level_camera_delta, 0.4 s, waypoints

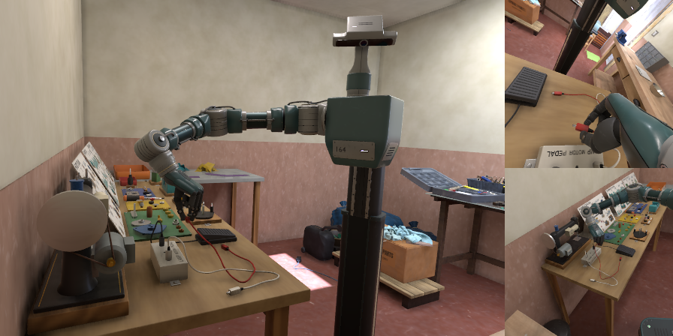R -171 249 865, -2 100 1, 100 2 3, 3, tips 15 33 124, 16 57 125, 7 45 65, -10 42 58, -22 41 53. Base. Camera 1203, 1 12 99, 100 -4 0

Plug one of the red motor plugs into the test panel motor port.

R483486484462541506497t502513496i502487496m500500498r500501498l500501499 B500500500
